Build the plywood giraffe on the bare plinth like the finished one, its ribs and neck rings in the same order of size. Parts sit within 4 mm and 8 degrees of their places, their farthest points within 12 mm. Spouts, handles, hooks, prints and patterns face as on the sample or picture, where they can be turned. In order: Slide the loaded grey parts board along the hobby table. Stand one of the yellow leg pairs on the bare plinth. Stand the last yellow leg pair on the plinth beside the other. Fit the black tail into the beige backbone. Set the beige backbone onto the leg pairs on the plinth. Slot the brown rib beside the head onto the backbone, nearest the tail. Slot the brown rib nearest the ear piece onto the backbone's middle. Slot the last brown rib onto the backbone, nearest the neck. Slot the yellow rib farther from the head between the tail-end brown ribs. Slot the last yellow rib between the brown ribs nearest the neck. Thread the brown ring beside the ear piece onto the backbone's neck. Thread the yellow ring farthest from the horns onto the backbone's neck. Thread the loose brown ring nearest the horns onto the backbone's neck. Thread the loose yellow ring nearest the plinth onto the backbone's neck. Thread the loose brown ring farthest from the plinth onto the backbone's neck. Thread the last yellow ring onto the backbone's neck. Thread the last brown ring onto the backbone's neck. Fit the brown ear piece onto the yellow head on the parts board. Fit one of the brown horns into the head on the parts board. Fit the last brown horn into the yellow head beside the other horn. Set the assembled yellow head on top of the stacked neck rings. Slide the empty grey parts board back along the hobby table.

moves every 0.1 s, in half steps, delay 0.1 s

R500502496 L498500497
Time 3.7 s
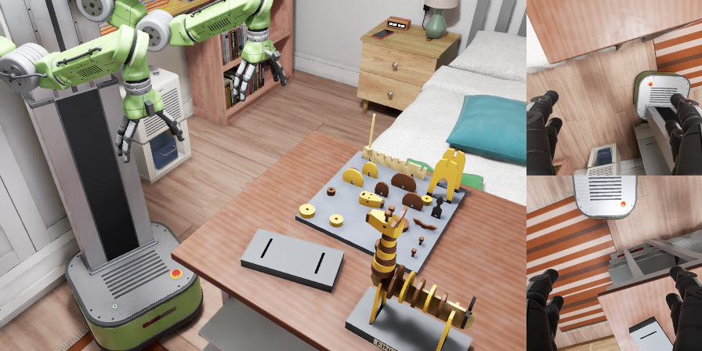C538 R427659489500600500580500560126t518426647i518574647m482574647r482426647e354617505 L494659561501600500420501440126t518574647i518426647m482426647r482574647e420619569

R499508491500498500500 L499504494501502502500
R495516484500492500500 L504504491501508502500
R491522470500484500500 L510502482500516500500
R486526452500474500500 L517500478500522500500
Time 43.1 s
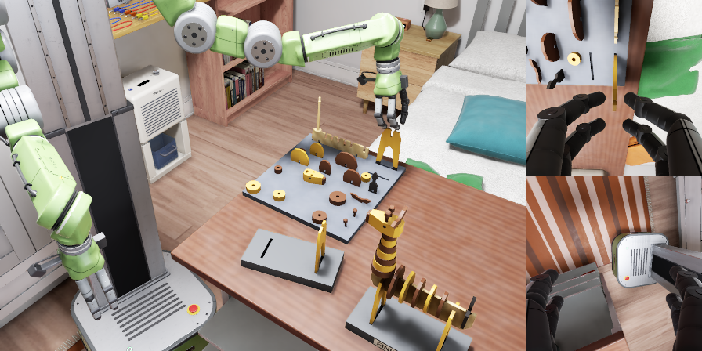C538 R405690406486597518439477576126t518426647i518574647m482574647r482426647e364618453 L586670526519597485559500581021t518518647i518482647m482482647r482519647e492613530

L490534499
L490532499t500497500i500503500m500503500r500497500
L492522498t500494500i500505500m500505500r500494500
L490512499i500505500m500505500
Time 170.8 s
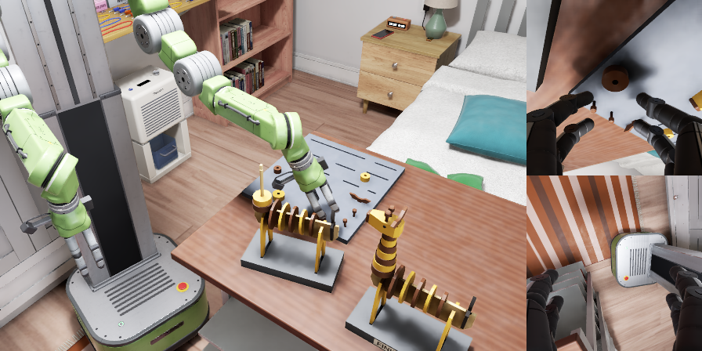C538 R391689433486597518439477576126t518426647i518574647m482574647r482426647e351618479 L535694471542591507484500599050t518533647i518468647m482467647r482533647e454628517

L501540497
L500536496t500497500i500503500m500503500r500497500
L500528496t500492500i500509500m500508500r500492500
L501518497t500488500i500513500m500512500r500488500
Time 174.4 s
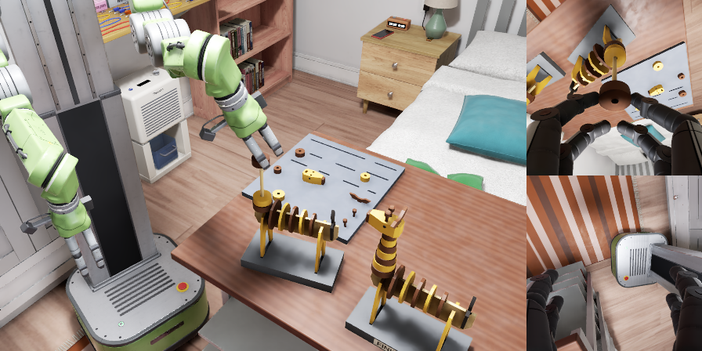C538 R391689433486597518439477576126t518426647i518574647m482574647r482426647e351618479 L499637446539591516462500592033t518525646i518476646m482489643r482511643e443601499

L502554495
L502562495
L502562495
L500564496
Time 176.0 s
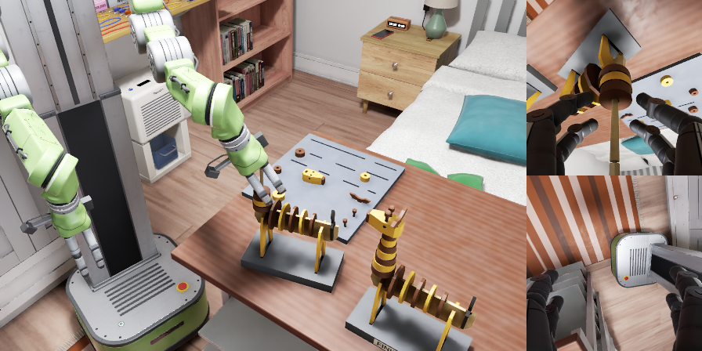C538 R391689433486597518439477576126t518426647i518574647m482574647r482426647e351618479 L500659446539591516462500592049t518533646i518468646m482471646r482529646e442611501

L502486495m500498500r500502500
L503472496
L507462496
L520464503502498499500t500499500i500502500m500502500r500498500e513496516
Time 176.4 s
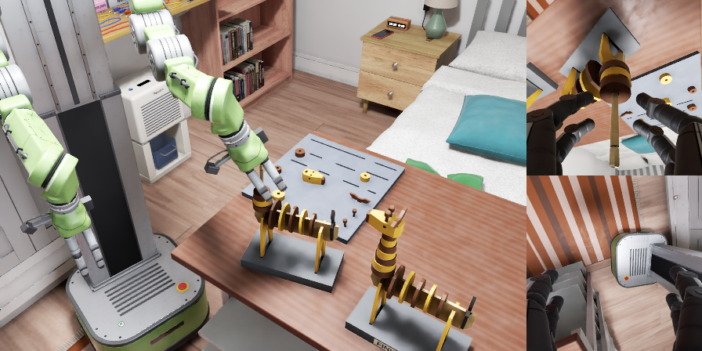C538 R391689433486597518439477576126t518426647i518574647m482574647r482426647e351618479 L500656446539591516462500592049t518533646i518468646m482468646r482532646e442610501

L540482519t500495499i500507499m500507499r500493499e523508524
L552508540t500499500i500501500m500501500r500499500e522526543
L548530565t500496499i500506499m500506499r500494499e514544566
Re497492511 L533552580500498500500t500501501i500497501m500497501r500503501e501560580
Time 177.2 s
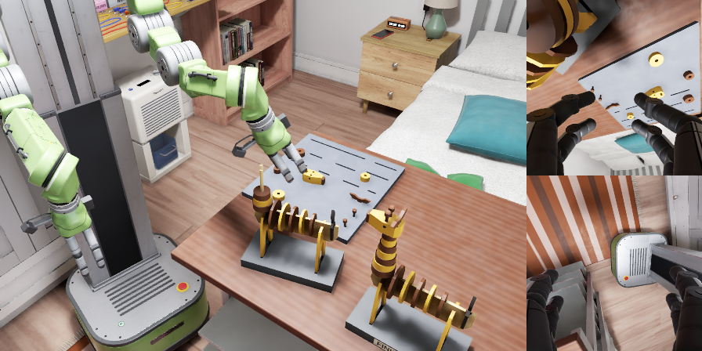C538 R391689434486597518439477576126t518426647i518574647m482574647r482426647e351618479 L512663469539591517460500592046t518531647i518469647m482469647r482531647e443621517

L494574575
L493574573500498500500
L492574564
L492570548
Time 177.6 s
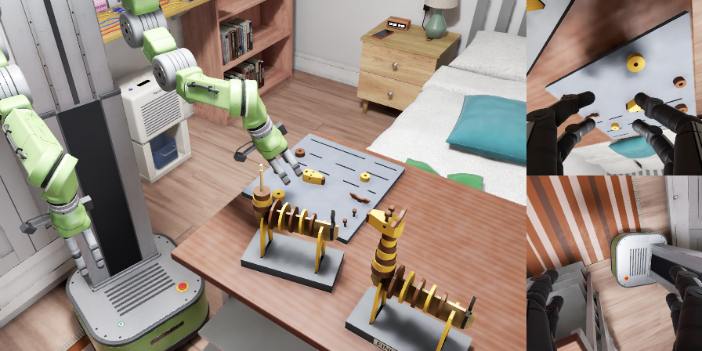C538 R390689433486597518439477576126t518426647i518574647m482574647r482426647e352618479 L511679486539591517460500592046t518531647i518469647m482469647r482531647e437631531

L495562528
L496550514
L498536501
L500520496
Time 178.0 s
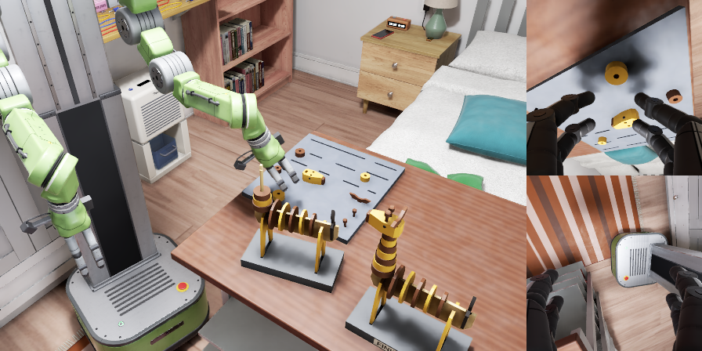C538 R391689433486597518439477576126t518426647i518574647m482574647r482426647e352618478 L509691494538591517459500591046t518531647i518469647m482469647r482531647e433636537

L500510496
hold
hold
hold
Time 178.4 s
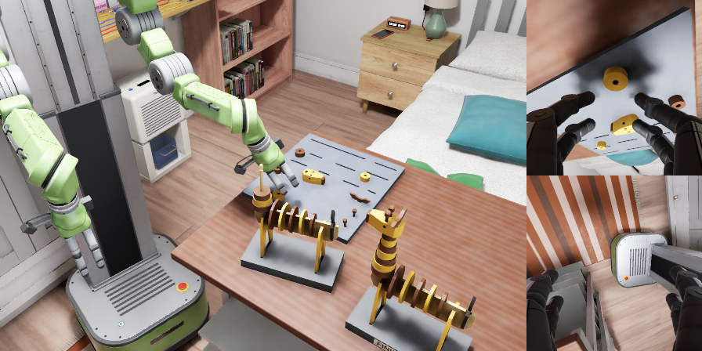C538 R391689433486597518439477576126t518426647i518574647m482574647r482426647e352618479 L509694494539591517459500591046t518531647i518469647m482469647r482531647e433637537

hold
L500518496
L500532496
L499538498
L499538498t500497500i500503500m500503500r500497500
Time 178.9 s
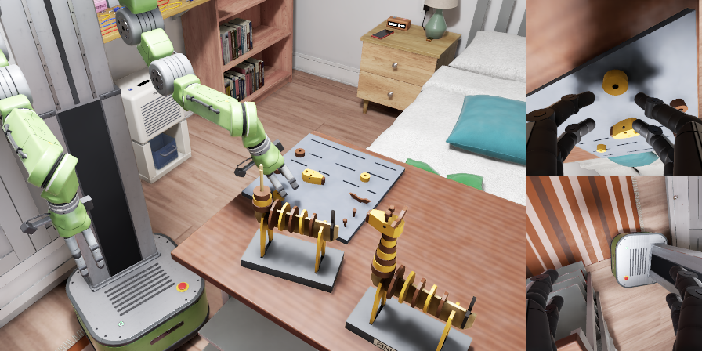C538 R391689433486597518439477576126t518426647i518574647m482574647r482426647e352618479 L509696494539591517459500591046t518531647i518469647m482469647r482531647e433638537

L500528496t500491500i500509500m500508500r500492500
L500516496t500488500i500512500m500512500r500488500
L500508496t500495500i500504500m500505500r500495500
Lt500496498i500506498m500506498r500494498
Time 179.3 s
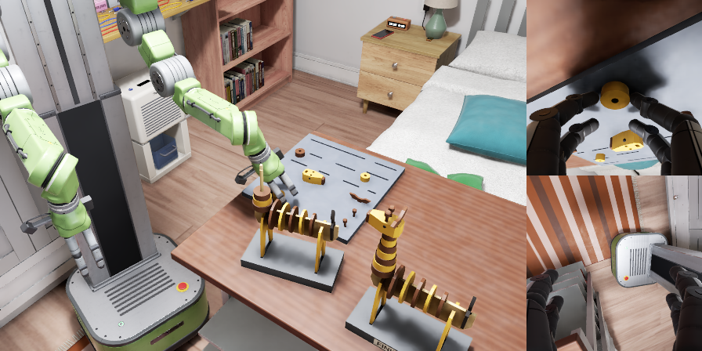C538 R391689433486597518439477576126t518426647i518574647m482574647r482426647e352618479 L509702494539591517459500591032t518523647i518476647m482475647r482525647e433639537

Lt500493497i500511496m500508497r500492497
L499502498t500491496i500514495m500511496r500489496
L501490497t500491497i500513496
L500474496t500490497i500514496m500506498r500494498
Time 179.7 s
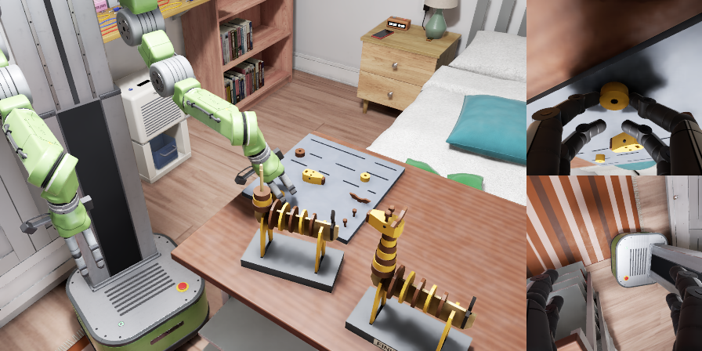C538 R391689433486597518439477576126t518426647i518574647m482574647r482426647e352618479 L509702494539591517459500591029t518522646i518477646m482483645r482517645e433639537

L499446494m500503500r500497500
L500424491m500501500r500499500
L496408477501496502500
L492402461503494501500
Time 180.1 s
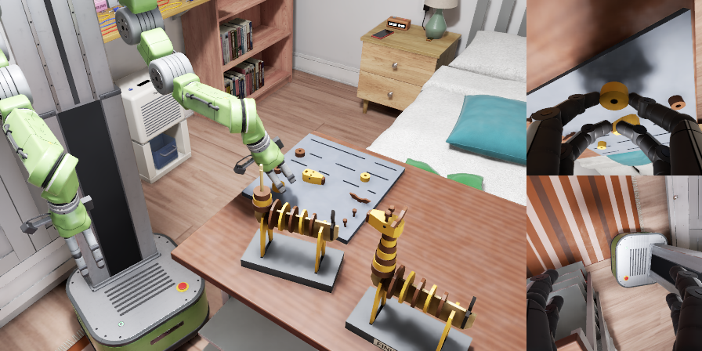C538 R391689433486597518439477576126t518426647i518574647m482574647r482426647e352618479 L509692493539591517460501591029t518522646i518477646m482490643r482510643e433636537

L490404446502492499500
L489412435500490500500
L488414429501490502500
L488414429501490502500
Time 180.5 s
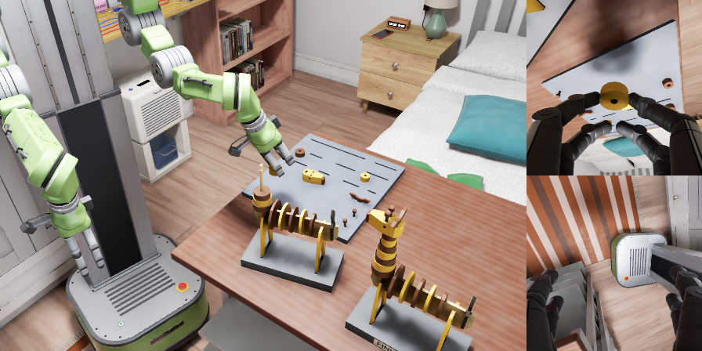C538 R391689433486597518439477576126t518426647i518574647m482574647r482426647e352618478 L507671484538591519455501589029t518522646i518477646m482490643r482510643e437628529

L488414429501490502500
L486414430500490500500
L485416428500490500500
L486418425500490500500e521438452
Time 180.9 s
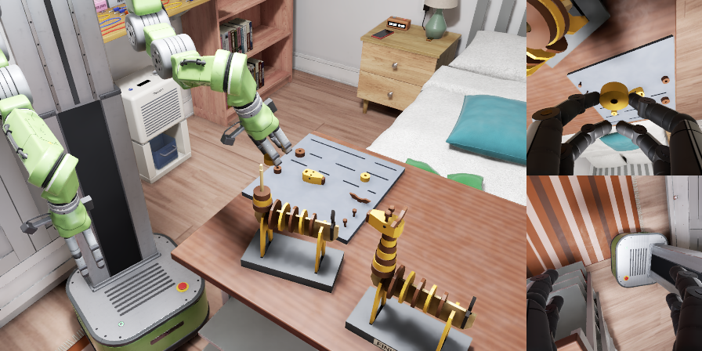C538 R391689433486597518439477576126t518426647i518574647m482574647r482426647e352618479 L504652470536591522448500586029t518522646i518477646m482490643r482510643e441614516

L486428425500490500500
L487442427498490501500
L488464433498492501500
L492484440500494500500
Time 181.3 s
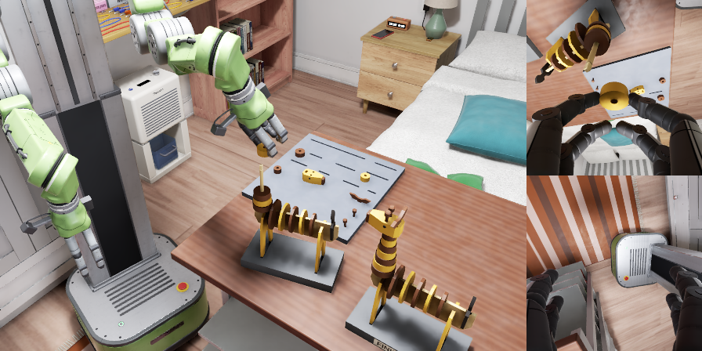C538 R391689433486597518439477576126t518426647i518574647m482574647r482426647e351618479 L501636455534591525442500581029t518522646i518477646m482490643r482510643e444599502

L494502457500496500500
L497510474
L499510487498498501500
hold
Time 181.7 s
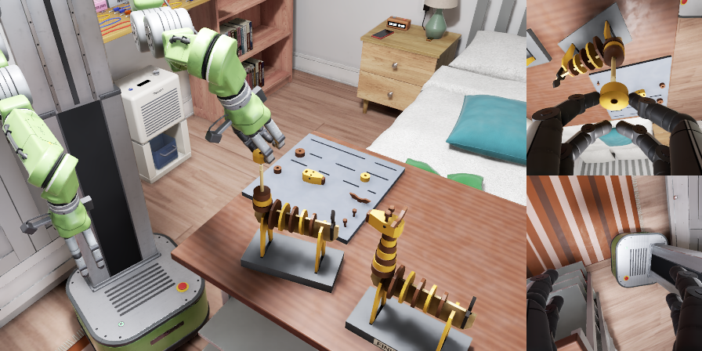C538 R391689433486597518439477576126t518426647i518574647m482574647r482426647e351618479 L499635447533591526439499579029t518522646i518477646m482490643r482510643e445593495

hold
hold
L501512493
L501522493
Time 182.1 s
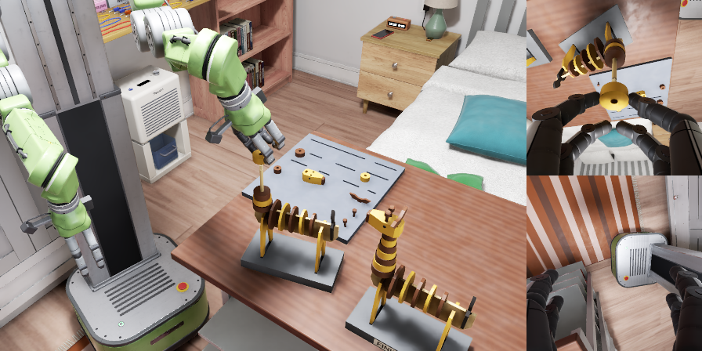C538 R391689433486597518439477576126t518426647i518574647m482574647r482426647e351618479 L499635447533591526438500579029t518522646i518477646m482490643r482510643e445593495

L502524495
L502526495
L502544495502500499500
L502564495
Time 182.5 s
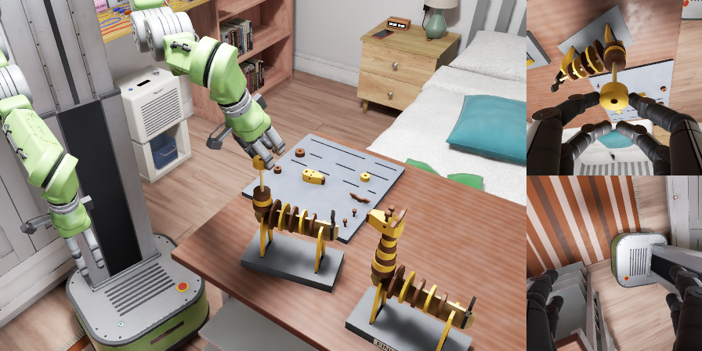C538 R391689433486597518439477576126t518426647i518574647m482574647r482426647e351618479 L499639447533591526438500579029t518522646i518477646m482490643r482510643e445596495

L502574495
L502572495t500493498i500511497
L501552493t500498499i500504499
L501526493t500501500i500499500
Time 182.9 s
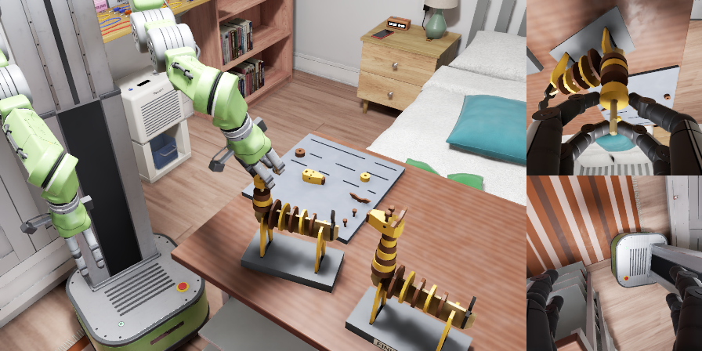C538 R391689433486597518439477576126t518426647i518574647m482574647r482426647e351618479 L499652447533591527438499579029t518522646i518477646m482490643r482510643e444603496

L501510493t500501500m500498500r500502500
L502506495t500501500i500498500m500497500r500503500
Lt500502500i500498500m500496500r500504500
Lt500506500i500494500m500491501r500509501
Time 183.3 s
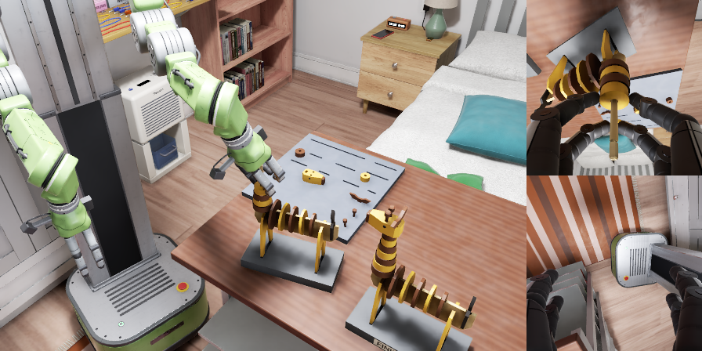C538 R391689433486597518439477576126t518426647i518574647m482574647r482426647e351618479 L499655447533591526439500579033t518524646i518475646m482489642r482511642e444605496

Lt500507500i500493500m500485503r500515503
Lt500505500i500495500m500486503r500514503
Li500498500m500489502r500511502
L502496495m500494501r500506501
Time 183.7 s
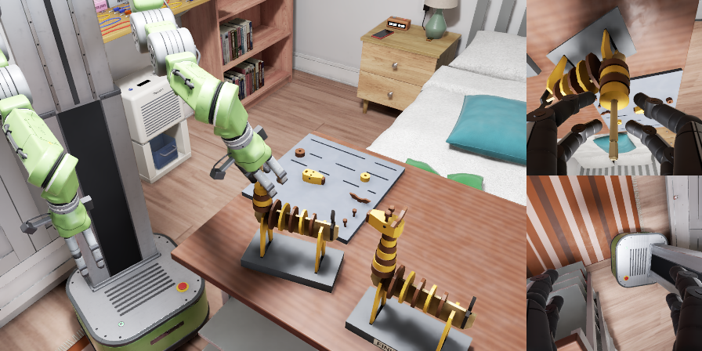C538 R391689433486597518439477576126t518426647i518574647m482574647r482426647e351618479 L499656447533591526439500579046t518531646i518469646m482475645r482525645e444605496

L502484495r500503501
L503472496m500498501r500502501
L507462501
L521468518500498500500t500499500i500502500m500501500r500498500
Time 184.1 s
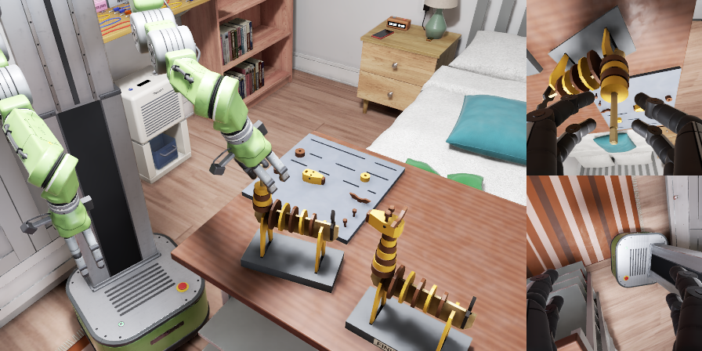C538 R391689433486597518439477576126t518426647i518574647m482574647r482426647e351618479 L499652447533591526439500579046t518531646i518469646m482470646r482531646e444603496

L541490541500494500500t500495499i500507499m500507499r500493499
L554510564500490500500t500499500i500501500m500501500r500499500
L559522581500490500500t500496499i500506499m500506499r500494499
L557530590501490502500t500501501i500498501m500498501r500502501
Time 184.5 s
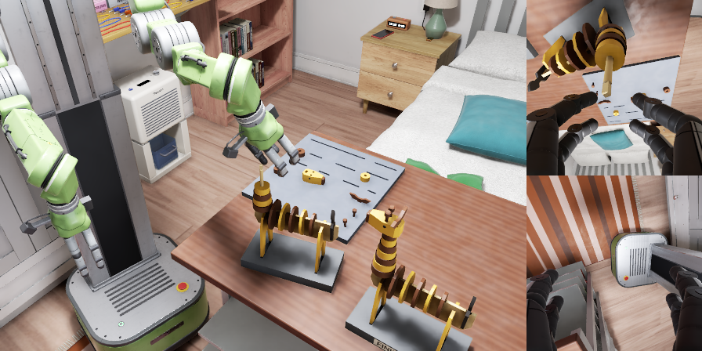C538 R390689433486597518439477576126t518426647i518574647m482574647r482426647e351618479 L506648456532591527436500576040t518528646i518473646m482473646r482527646e447603502

L551540591503490501500
L543546590502490499500
L535554591502492499500r500502500e503558571
Re495496512 L530556591500492500500e499560572
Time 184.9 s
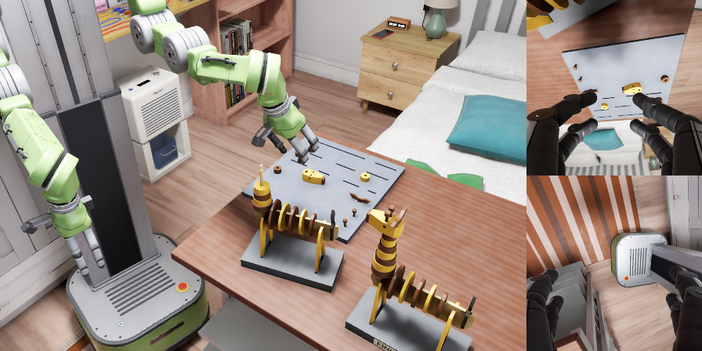C538 R391689433486597518439477576126t518426647i518574647m482574647r482426647e351618479 L517655476530591529430500572042t518529647i518471647m482471647r482528647e450611514

L525558594502492499500
L523556595502492499500
L518560598502492499500
L515554597502492499500
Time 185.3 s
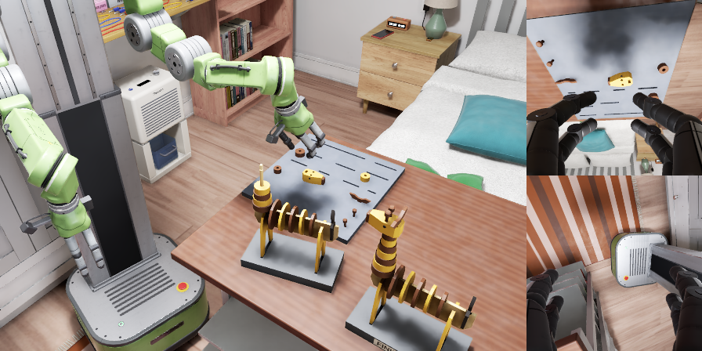C538 R391689433486597518439477576126t518426647i518574647m482574647r482426647e352618479 L523667497528591531426500568042t518529647i518471647m482471647r482529647e448622526

L511554597502492499500
L508552596500492500500
L504552598500494500500
L502548598502494499500
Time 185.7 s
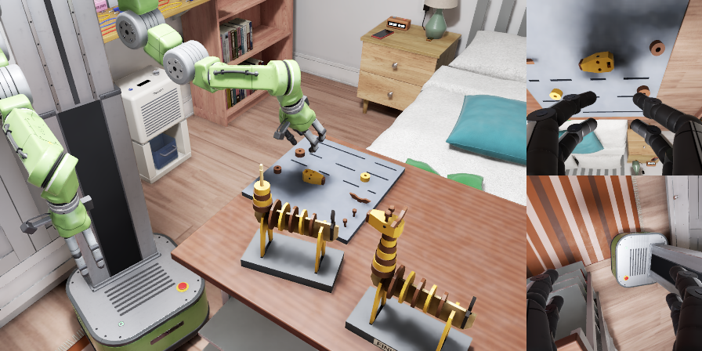C538 R391689433486597518439477576126t518426647i518574647m482574647r482426647e352618479 L526678519526591532422500563042t518529647i518471647m482471647r482529647e444629537

L499546592502494499500
L498542579502494499500
L498540558
L498536538502498499500
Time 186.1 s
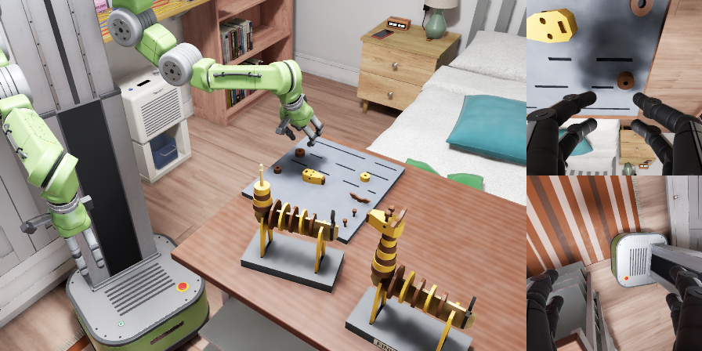C538 R391689433486597518439477576126t518426647i518574647m482574647r482426647e352618478 L526688540525591533420500560042t518529647i518471647m482471647r482529647e438634546

L498530517
L499520503
hold
hold
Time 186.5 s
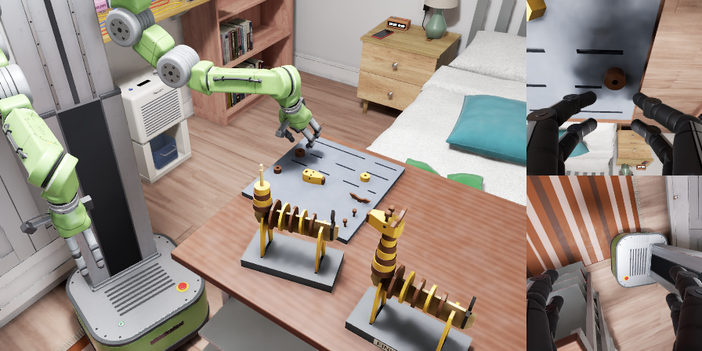C538 R391689433486597518439477576126t518426647i518574647m482574647r482426647e352618478 L526694545525591534419500559042t518529647i518471647m482471647r482529647e437637548

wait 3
L498500497
hold
hold
L500516496
L500530496
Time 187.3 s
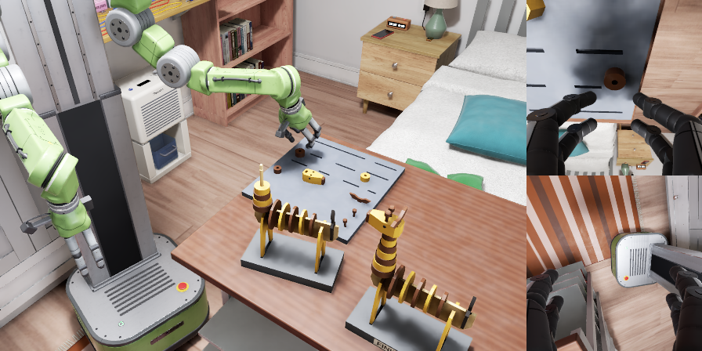C538 R391689433486597518439477576126t518426647i518574647m482574647r482426647e352618478 L526694545525591534419500559042t518529647i518471647m482471647r482529647e436637548

L498538497
L498536497t500497500i500503500m500503500r500497500
L499526498t500491500i500509500m500509500r500491500
L500516496t500487500i500513500m500513500r500488500
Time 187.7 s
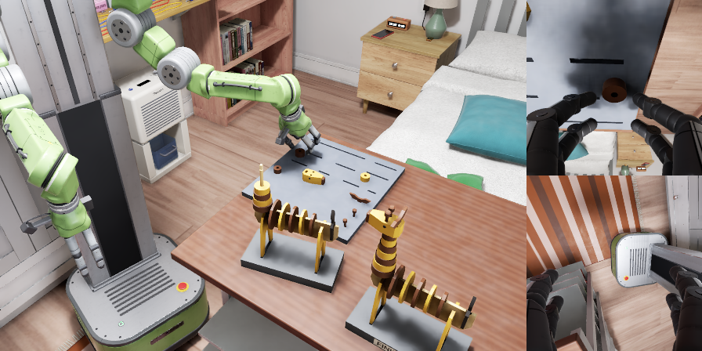C538 R391689433486597518439477576126t518426647i518574647m482574647r482426647e352618478 L525701545525591534419500559041t518528647i518471647m482471647r482529647e437638548

L500508496t500497499i500503499m500502499r500498499
Lt500496498i500507498m500506498r500494498
Lt500493496i500512495m500509496r500491496
L498500497t500491497i500514495m500512496r500488496
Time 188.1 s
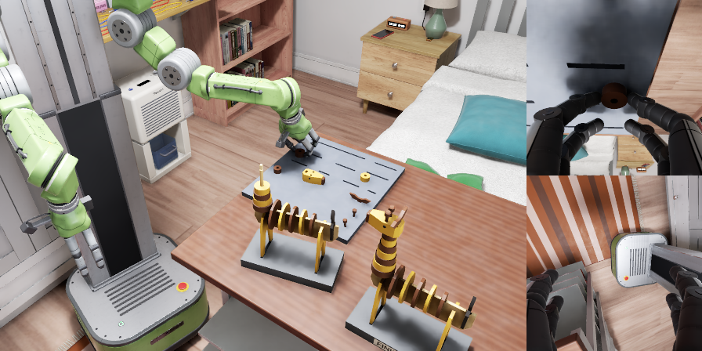C538 R391689433486597518439477576126t518426647i518574647m482574647r482426647e352618478 L526702545525591534419500559028t518521646i518478647m482480646r482521646e437638547

L500488496i500513496
L500472496t500491498
L497450486r500498500
L492434473501502502500
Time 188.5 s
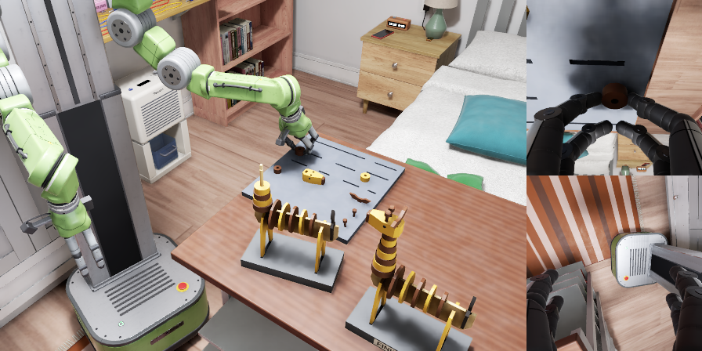C538 R391689433486597518439477576126t518426647i518574647m482574647r482426647e352618478 L526699545525591534419500559025t518521646i518480646m482491642r482510642e436638548

L485430444501504502500
L480434419501506502500
L475438406501506502500
L475440402500506500500
